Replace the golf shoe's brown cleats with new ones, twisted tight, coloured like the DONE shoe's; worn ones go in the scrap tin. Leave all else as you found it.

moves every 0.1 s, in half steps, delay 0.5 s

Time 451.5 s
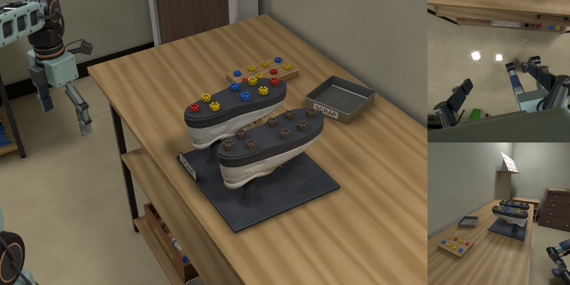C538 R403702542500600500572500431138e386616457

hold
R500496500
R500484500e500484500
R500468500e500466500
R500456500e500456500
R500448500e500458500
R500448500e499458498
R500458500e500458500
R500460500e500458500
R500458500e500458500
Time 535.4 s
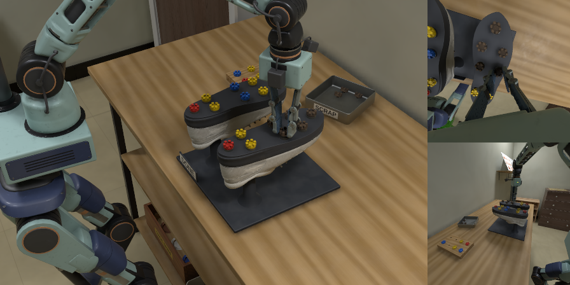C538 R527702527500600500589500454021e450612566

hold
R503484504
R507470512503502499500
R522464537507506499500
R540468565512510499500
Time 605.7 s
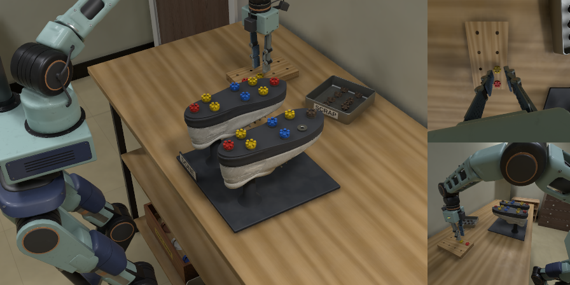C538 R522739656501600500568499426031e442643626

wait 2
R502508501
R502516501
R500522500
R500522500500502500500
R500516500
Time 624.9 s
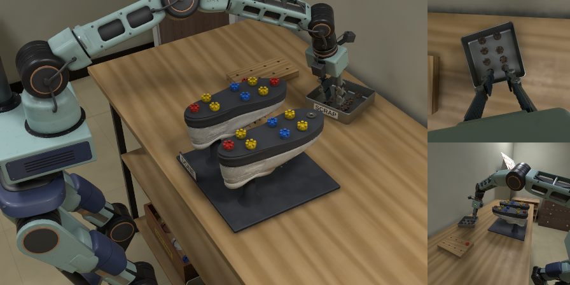C538 R568740614520595522574500433031e469651594

R411500557490504513500
R411500557490504513500
R412502556490504511500e447492546
R413504554490504511500
R421508549491502509500
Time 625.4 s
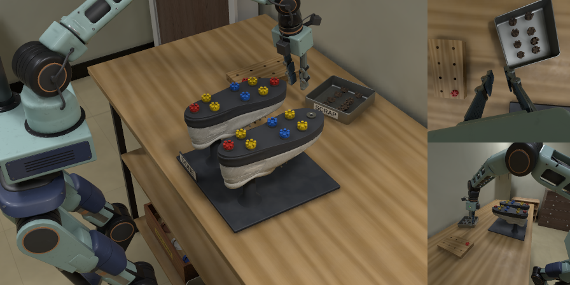C538 R544736629514598513571499430031e453637611

R436510541494502508500
R459514527495502506500
R481518513
R494512504498500504500
hold
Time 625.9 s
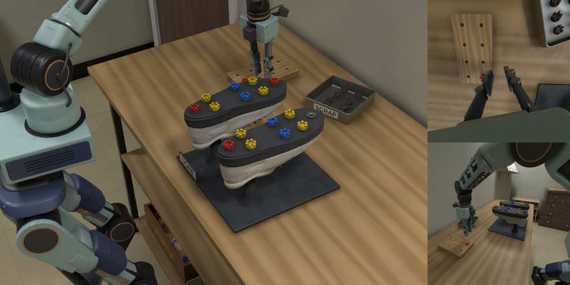C538 R520737644505600504568500427031e438633623

hold
hold
hold
hold
hold
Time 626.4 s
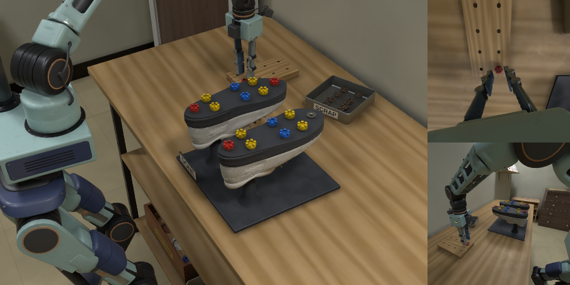C538 R510740650500600499567499426031e433634627

R502508501
R501518503
R499524502
R500520500
R501516498
R500510500
hold
R500502500
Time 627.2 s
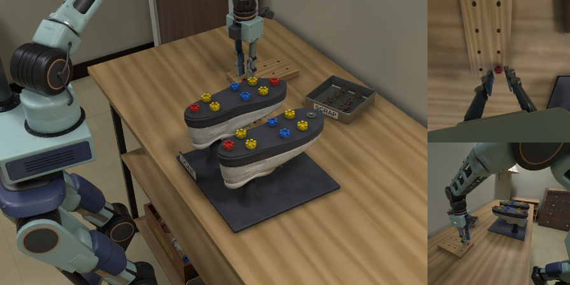C538 R511742650500600499567500426031e434635627

R500500500501502498469
R500500500
R500500500500500500500
hold
R500500500
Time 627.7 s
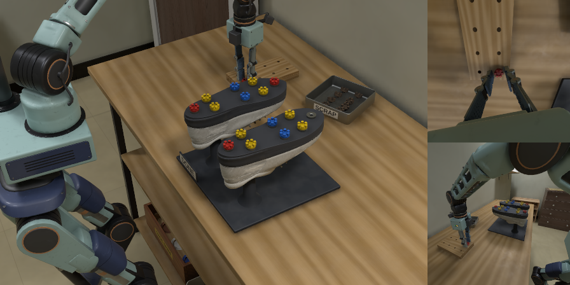C538 R510746651500600500568500426031e435637628

hold
hold
hold
hold
hold
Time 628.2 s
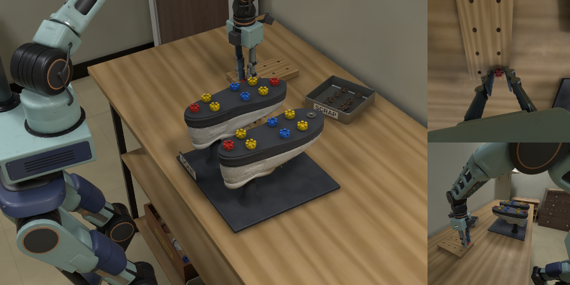C538 R511746651500600500567500426028e435637628

R501484498
R502464492500498500500
R509440471500492500500e493468481
R517424450500490500500e496458471
R521420437501488503500e502456463
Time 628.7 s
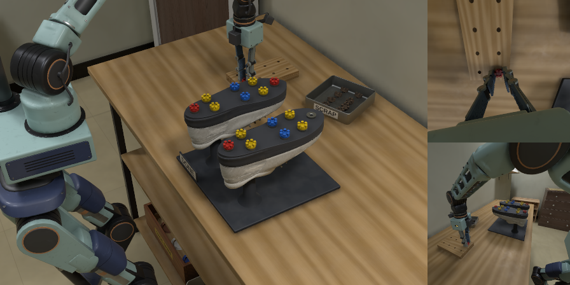C538 R511746651500600500567500426021e435637628

R523424429499486502500
R524430425500486500500
R525430423500488500500
R526428422500488500500
R525432423498486499500
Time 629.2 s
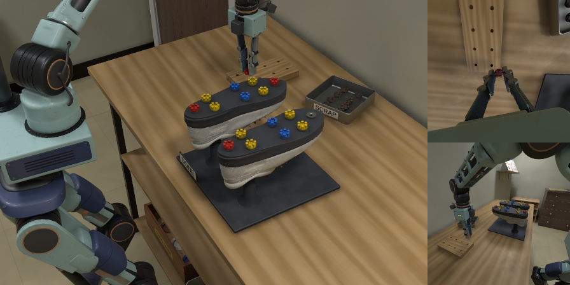C538 R513732643501600500571500430021e433630624

R526432422497486501500
R528436418499488502500e515486463
R529444414500488500500
R529450412500486500500
R530456408500486500500
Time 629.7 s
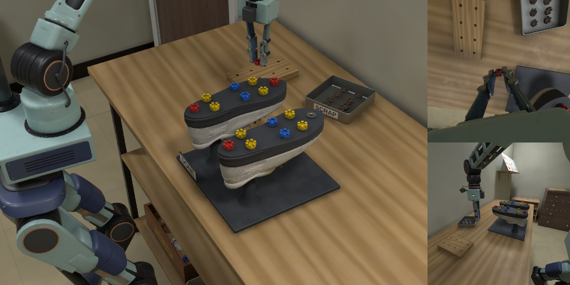C538 R520712622500600501579500439021e435619612

R532466404500488500500
R533476403498488499500
R534482401498486499500e532512460
R535490399500486500500e538518458
R534498396500488500500e539520454
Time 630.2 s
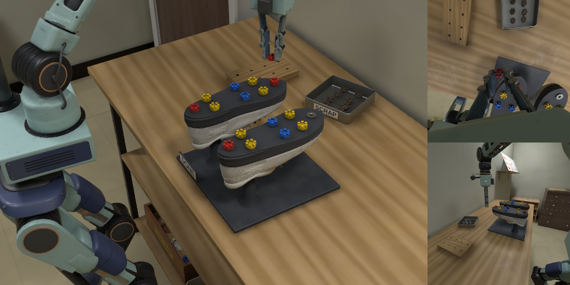C538 R527696599500600500587500450021e439614600

R534502395499488497500
R534504401499488497500
R530504413500488500500
R524506425500490500500
R517508446498492499500
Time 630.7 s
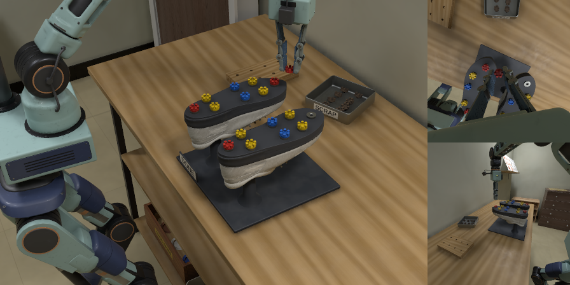C538 R536691572499600500592501461021e448616588

R510506469
R505504489
R502502496501500498500
hold
hold
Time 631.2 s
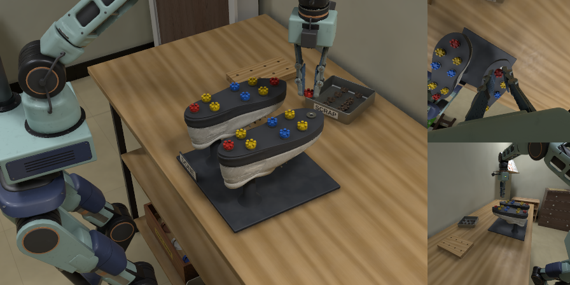C538 R544692548499600500596501471021e459623573

hold
hold
hold
R502512501
R501526503
